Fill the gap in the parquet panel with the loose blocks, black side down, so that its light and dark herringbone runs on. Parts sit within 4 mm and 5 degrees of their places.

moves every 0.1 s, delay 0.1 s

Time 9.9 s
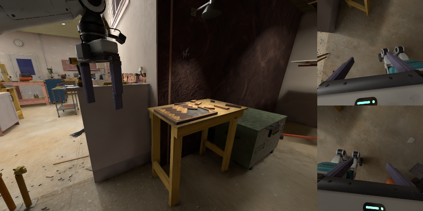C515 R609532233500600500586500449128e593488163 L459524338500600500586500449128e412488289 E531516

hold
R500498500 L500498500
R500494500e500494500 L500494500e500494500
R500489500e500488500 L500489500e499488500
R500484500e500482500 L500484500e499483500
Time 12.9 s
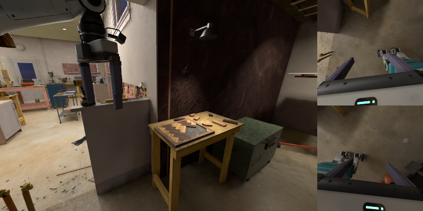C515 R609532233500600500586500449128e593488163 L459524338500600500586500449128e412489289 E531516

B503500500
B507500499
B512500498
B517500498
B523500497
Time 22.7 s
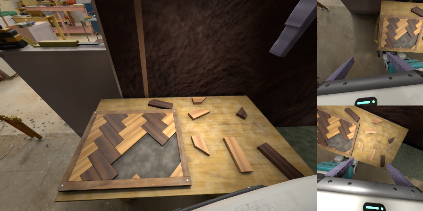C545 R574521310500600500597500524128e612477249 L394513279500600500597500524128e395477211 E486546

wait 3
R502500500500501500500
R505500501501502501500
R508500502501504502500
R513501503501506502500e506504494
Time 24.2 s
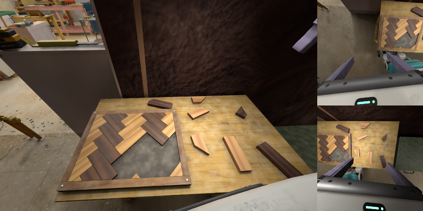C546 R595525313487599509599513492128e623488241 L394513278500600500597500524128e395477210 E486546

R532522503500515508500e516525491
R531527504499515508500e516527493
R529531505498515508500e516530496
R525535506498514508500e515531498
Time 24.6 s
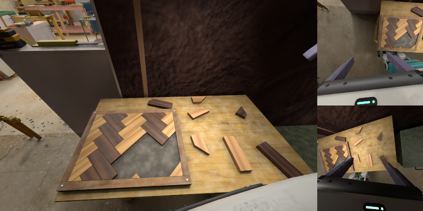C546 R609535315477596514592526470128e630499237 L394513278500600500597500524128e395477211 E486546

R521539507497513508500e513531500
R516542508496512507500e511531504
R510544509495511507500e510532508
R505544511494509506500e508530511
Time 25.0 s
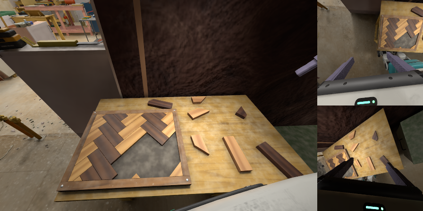C545 R618552318467593515579536451128e636513237 L394513278500600500597500524128e394477211 E486546

R501544513494507505500e506528516
R496543514493506503500e504527517
R491541515493505502500e503526521
R489539516494504501500e501521521
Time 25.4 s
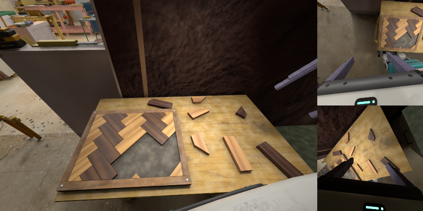C546 R619571324461591511570537439128e639526243 L394512278500600500597500524128e395477211 E486546

R488536517495503499500e499517522 Le500500501
R487533516495502497500e498514523
R487528517495502496500e496510524 Le501500501
R488525516495501495500e495506524
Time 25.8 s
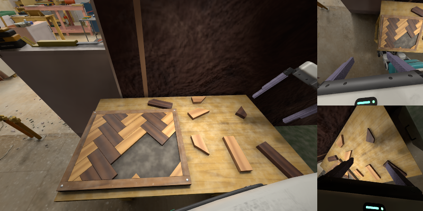C546 R613587331462592504567531432128e639534253 L394512278500600500597500524128e395477211 E486546

R490520516497501494500e495502523
R493518515497501493500
R496514515498500492500
R498510514499500491500e494499517
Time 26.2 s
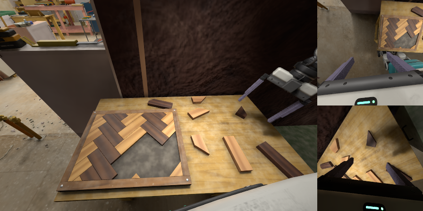C546 R609597338470595499568521429128e636536264 L394512279500600500597500524128e395477211 E486546

R500507513500501491500e494491515 Le499499499
R502505512500501491500e493489513
R505502514501501490500e493488514
R508500513501501490500e493487512
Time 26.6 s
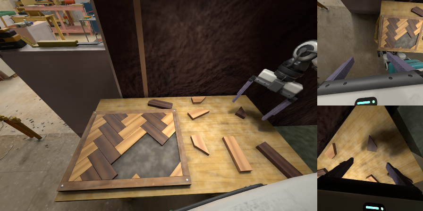C545 R608601343481598498569511429128e634535271 L393513278500600500597500524128e394477210 E486546

R508499509501501492500e495490509
R507498508501501494500e496493507
R506498507501501495500e496493507
R505499505501501495500
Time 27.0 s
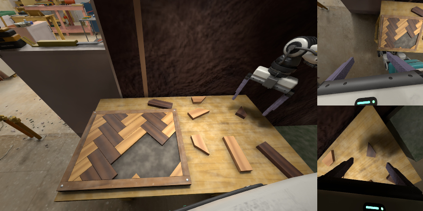C546 R611600348494600499569504428128e632530275 L394513278500600500597500524128e395477211 E486546

R504498504501501496500
R503499502
R502500501500500499500
hold
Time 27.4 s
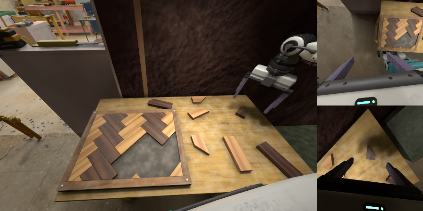C546 R613599350499600500568501427128e631528277 L394513278500600500597500524128e395477211 E486546

hold
R500506500500500500460
R500514500500500500460
R500521500500500500460
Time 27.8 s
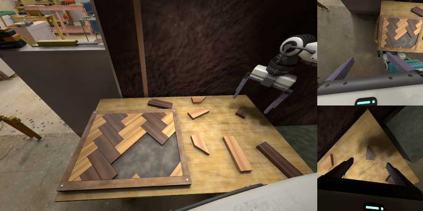C545 R614600350500600500569500427128e631528277 L394513278500600500597500524128e395477211 E486546

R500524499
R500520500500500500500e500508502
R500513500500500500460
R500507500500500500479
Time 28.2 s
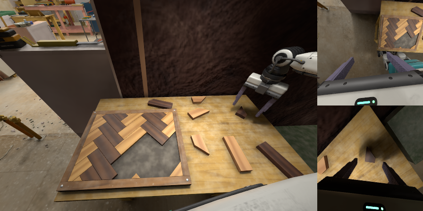C546 R613610350500600500569500427088e630530278 L394512278500600500597500524128e395477211 E486546

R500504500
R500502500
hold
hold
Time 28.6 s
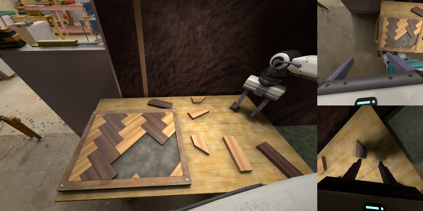C546 R614612350500600500569500427067e630531278 L394512278500600500597500524128e395477211 E486546

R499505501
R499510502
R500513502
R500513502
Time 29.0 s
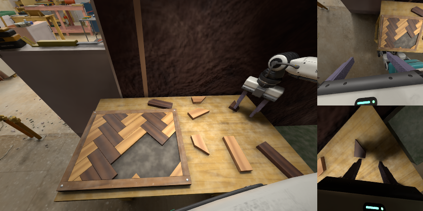C545 R613614350500600500569500427067e630531279 L394512278500600500597500524128e395477211 E486546

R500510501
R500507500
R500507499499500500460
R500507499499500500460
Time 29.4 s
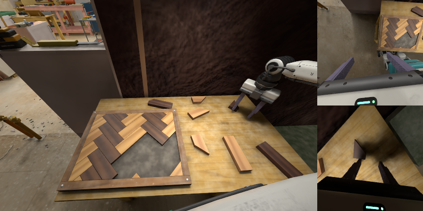C545 R613617352500600501569501427067e630532280 L394513279500600500597500524128e395477211 E486546

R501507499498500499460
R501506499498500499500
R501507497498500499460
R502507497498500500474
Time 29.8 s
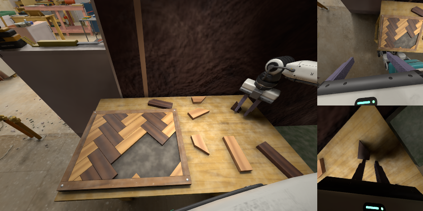C545 R613617352500600502569501427026e630532280 L394513278500600500597500524128e395477211 E486546

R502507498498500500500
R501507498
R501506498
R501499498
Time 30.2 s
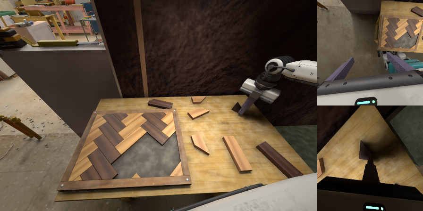C545 R613617352500600501569501427000e630532280 L394513279500600500597500524128e395477211 E486546

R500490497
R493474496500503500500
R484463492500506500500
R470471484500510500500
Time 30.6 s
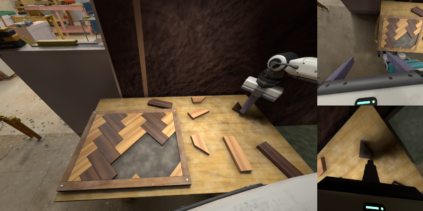C546 R612611350500600500567500426000e630531278 L394512278500600500597500524128e395477210 E486546

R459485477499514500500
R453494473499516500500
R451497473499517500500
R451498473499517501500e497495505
